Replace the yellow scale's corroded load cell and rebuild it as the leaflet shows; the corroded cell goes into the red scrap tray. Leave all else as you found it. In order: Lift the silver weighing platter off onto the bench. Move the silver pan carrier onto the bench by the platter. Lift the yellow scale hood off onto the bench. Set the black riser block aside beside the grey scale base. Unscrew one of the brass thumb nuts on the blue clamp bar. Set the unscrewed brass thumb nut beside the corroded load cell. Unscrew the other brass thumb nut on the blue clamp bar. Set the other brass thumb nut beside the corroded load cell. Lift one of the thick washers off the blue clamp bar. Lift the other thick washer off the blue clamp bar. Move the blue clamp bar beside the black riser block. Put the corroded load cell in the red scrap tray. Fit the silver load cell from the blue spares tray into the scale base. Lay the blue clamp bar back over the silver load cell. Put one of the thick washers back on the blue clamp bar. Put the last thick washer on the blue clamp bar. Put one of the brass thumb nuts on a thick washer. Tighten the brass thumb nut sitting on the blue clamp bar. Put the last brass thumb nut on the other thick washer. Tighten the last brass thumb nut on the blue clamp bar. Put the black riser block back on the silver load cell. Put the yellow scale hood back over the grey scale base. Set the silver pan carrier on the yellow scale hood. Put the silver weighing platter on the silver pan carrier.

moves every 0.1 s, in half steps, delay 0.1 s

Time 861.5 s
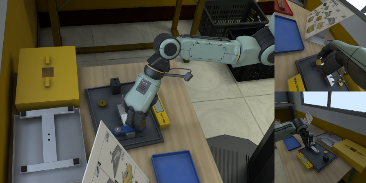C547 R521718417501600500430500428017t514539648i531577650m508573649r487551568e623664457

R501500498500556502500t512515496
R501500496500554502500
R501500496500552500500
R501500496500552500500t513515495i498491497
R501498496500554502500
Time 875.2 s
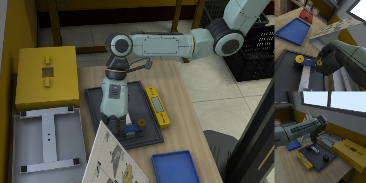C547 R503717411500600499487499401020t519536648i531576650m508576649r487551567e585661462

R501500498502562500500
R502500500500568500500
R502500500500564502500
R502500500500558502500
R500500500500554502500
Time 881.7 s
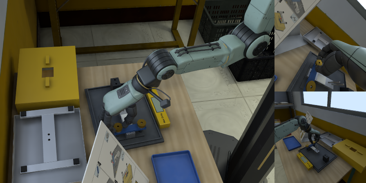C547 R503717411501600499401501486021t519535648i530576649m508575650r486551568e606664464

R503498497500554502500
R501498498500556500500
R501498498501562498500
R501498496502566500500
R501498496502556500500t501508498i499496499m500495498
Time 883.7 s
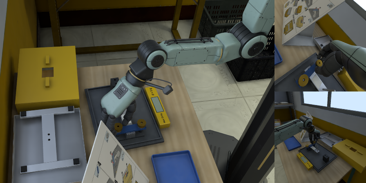C547 R503717411500600500427500431032t519531648i531581650m508582650r487548578e602664464

R498500500500446500500
R498500500500440500500r500500501
R498500500500434498500
R498500500501432498500
R498500500502426500500
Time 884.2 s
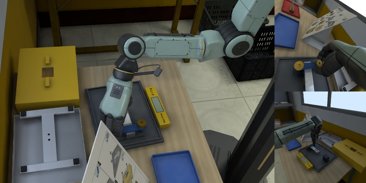C547 R503717411500600500479500402032t520531648i531581650m508582650r487548580e588662462

R498500500500418500500
R500500500501414498500
R500500500501412498500
R498500499501410498500t500501500i500498500m500498500
R500498498502410500500t500504500i500495500m500496500
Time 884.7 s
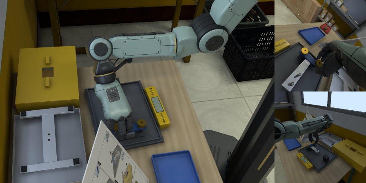C547 R502717411499600499558499419031t520531648i531581650m508582650r487548580e563652455

R500498498502414500500m500496500
R502498500503438497500t500504500i500495500m500495500
R502498500503470497500t500498500i500496500m500495500
R500500500502490500500t500502500i500499500m500500499
Rt500509498i499496499m500498499r500501497
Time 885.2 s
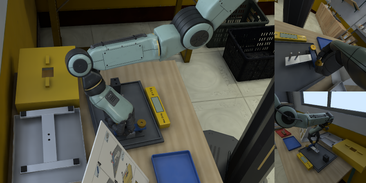C547 R502717410501600499589499454024t520532649i531576650m508575649r487548580e552644448

Rt501517496i499494498m500496498r500500496
Rt501517495i499492497m500494498
R502500500502504500500t501515496i499491497r500500497
R502498501500532500500t501511497i499493498m500496499r500500497
R502498501500568500500t502512497i499493498r500500497
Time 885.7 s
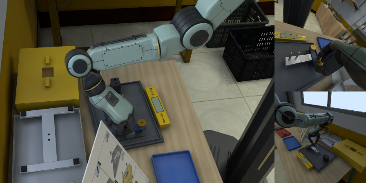C547 R502717411501600500583499445021t519535648i531575650m508575649r487549574e554646449

R502500501500584500500t502515496i498492498m500495498r500501497
R502500501500588500500t503517496i498491498m500494498r500501497
R502500501500590500500r500501497
R502500501500590502500t503517495i499491497r500501497
R504500501500588502500m499493497
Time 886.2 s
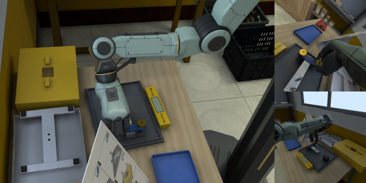C547 R502717411501600501515500401020t519535648i531575650m508575649r487550570e576658459

R504500501498582500500
R504500499498574500500t504517495r500502498
R504498499500570502500
R504498499500566502500
R504498499500560502500
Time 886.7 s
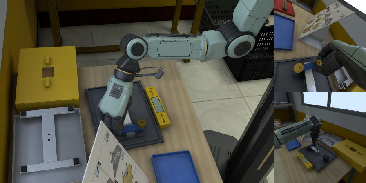C547 R503717411501600500446500416020t519535648i531575650m508575649r487552567e597663463

R504498499500556502500
R504498499500556502500
R503498497500554502500
R503498497500552500500
R503498497500552500500
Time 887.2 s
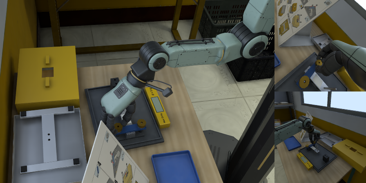C547 R503717411501600499411500454020t519535648i531575650m508575649r487552567e605664465

R503498497500552502500
R503498497500552502500
R501498498502552500500
R501498498502552500500t505516495i498490497
R501498498500556500500
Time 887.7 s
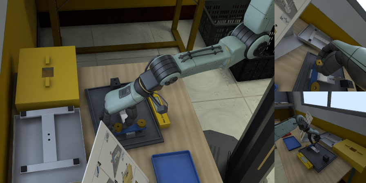C547 R503717411500600500400500503020t519536648i531576650m508575649r487552567e604664463

R501498496500562500500
R501498496502564500500
R501498496502558500500t502511497i499493498m500495498
R501498496502540500500t500502500i500498500m500499500
R501498496501512498500t500499500i500501500m500501500
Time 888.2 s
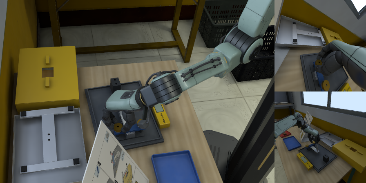C547 R503717411500600500415500553021t519535648i531576650m508576649r487552567e597663455

R500498498500472498500
R500500500500442500500t501499500m500500499
R502500500500434500500t500499500i500501500m500501500
R500500500500438500500t500497500i500503500m500503500
R500500500499442502500t500498500m500503500
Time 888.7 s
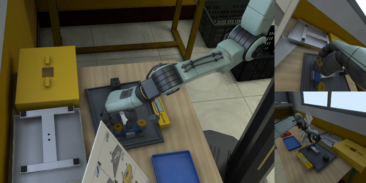C547 R503717411501600500400501510026t520533648i531579650m507578649r487552567e603664462

R500500500499444502500
R500500502500446500500
R500500502500448500500t500499500i500501500r500498504
R499500502498450500500r500498506
R499500502498450500500m501501501r500499506
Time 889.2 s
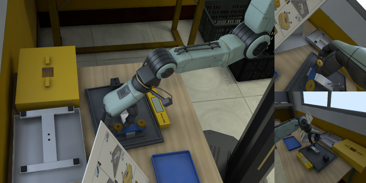C547 R503717411500600500409500459030t520532648i531582650m507580649r487550570e606664465

R498500500498448500500r500499507
R500500500500446500500r500499506
R498500500500446500500r500498505
R498500500500446498500r500499503
R500500502500442498500
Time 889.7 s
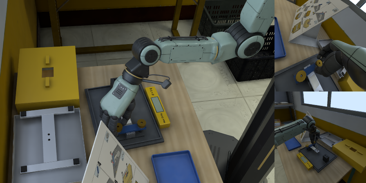C547 R503717411500600500441500419031t520531648i531582650m508581650r487548579e599664464

R499500502500438500500
R498500500500434500500
R500500500501426498500
R498500500501420498500
R498500499500414498500
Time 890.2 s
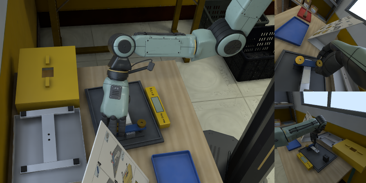C547 R503717411499600500505500400031t520531648i531582650m508581650r487548580e580659460

R498500499501412498500
R500500500501412498500i500497500m500498500
R500498500501410498500t500503501i500494500m500495500
R500498500502410500500i500493500m500495500
R500498498502430500500t500504500i500494499m500495500
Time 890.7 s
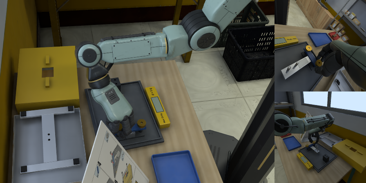C547 R502717411500600499579499439025t520533649i531577651m508577650r487548580e556647451

R502498500502462500500t500501500i500498500m500499500
R502498501504510499500t500508498i499495499m500498499r500500499
R500500502504558499500t501514497i498492498m499495498r500500496
R501500504500582500500t501512497i499494498m499496498
R503500503500590500500t502512497i499493498r500500496
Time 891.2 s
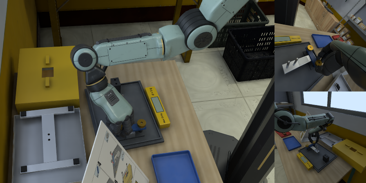C547 R502717411500600500565500424021t518535649i531575650m508575649r487548576e561650454

R502500501500592500500t503514496i499492497m500495498r500500497
R502500500500590500500t504515495i499491497m500494497r500500497
R504500501500588500500t504517495i498491497m500493497r500501497
R504498501498582500500r500501497
R504498501499576502500t505517495m500494498r500501497
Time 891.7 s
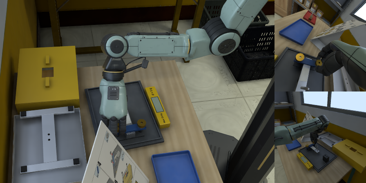C547 R502717411501600500487500401020t518535648i531575650m508574649r487549572e585661461

R504498499500574502500r500501497
R504498499500568502500
R504498499500560502500
R504498499500556500500i499490497r500501498
R503498497500556500500
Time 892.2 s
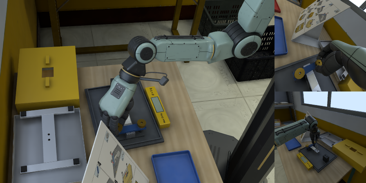C547 R502717411501600500431500427020t519536648i531575650m508575649r487551568e601664464

R503498497500556502500
R503498497500554502500
R503498497500552500500
R503498497500552500500
R503498497502552500500
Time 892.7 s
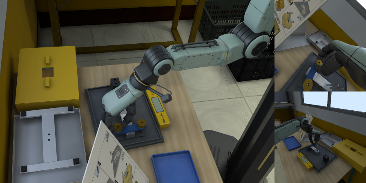C547 R503717411501600499404500471020t519536648i531575650m508575649r487551567e606664465

R503498495502552501500
R503498495500554502500
R503498495500556500500
R501498496502560500500
R501498496502564500500
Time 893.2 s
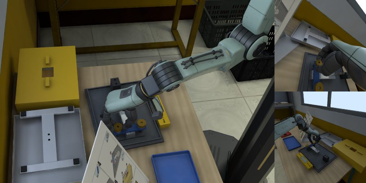C547 R503717411500600500403500524020t519536648i531576650m508575649r487551567e602664461

R501498496500562500500t504512497i498492498m500495498
R501498496500544500500t501504499i499497499m500498499
Rt500499500i500501500m500501500
R501498496501480498500
R500498498500448498500t500499500
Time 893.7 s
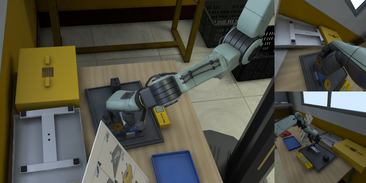C547 R503717411500600500412500547023t519535648i531578650m508577649r487551567e597663456

R500498500498434500500t500499500i500500499m500501500
R502498500499436502500t500497500i500502500m500503500
R500500500500442502500i500503500m500504500
R500500500500446502500
R500500500498446500500r500500501
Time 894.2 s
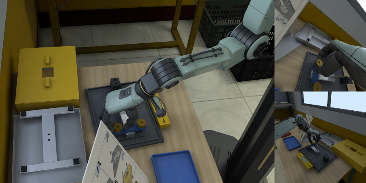C547 R503717411500600501400500490030t519532648i531581650m508581650r487551567e605664464

R500500500498448500500i500501500r500498506
R499500502498450500500t501499500
R499500502498448500500r500499506
R498498500500448500500m500501500r500499507
R500500500500448500500r500499506
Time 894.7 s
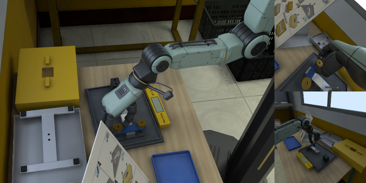C547 R503717411500600500418500443031t519531648i531582650m508581650r487549575e604664465

R500500502500446500500
R499500502500446500500r500500502
R498500500500444498500
R498500500500438498500
R498500500500432498500
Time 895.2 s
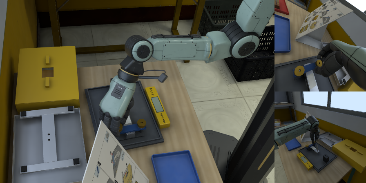C547 R503717411500600500460500408032t520531648i531582650m508582650r487548580e593663463

R498500500500428500500
R498500500502422500500
R500500500501416498500
R500500500501412498500
R500500500501410498500t500499500i500498499
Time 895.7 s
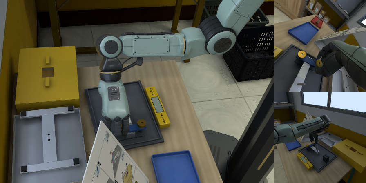C547 R503717411499600499535500406032t520531648i531582650m508582650r487548580e571656458

R500500498501410498500t500502500i500494499m500496500
R500498498502410500500t500503501
R500498500502426500500m500496500
R500498500503456497500t500503500i500497500m500495500
R502498501503482497500t500501499i499501500m500501500
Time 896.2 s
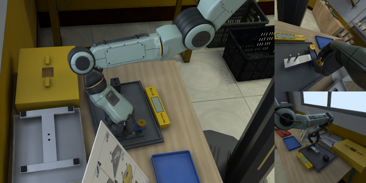C547 R502717410500600499588499452025t520533649i531577650m508577650r487548580e553644448

R502498501502494500500t500507498i499498499m500499499r500500499
Rt501513497i499495499m500496498r500500496
hold
Rt502512497i499495499r500500496
R502500500500518500500t502514496i499493498m500496499r500500497
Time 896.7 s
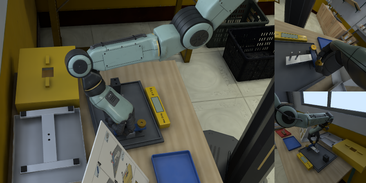C547 R502717411500600500589500454021t519535648i531576650m508575649r487548576e552644448

R500500500500554500500t502516495m500495498r500500497
R502500501500582500500r500500497
R502500501500590500500t502517495i499491497m499494498r500501497
R502500501500590500500r500501497
R502500500500588502500t503517496r500501497
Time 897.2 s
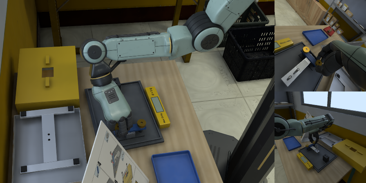C547 R502717411501600500538500407020t518536648i531575649m508574649r487549571e569655457

R504500501500588502500
R504500501499584502500i498492498m500495498r500501498
R504500499499578502500
R504500499500574500500
R502500500500568500500t504517495r500501499
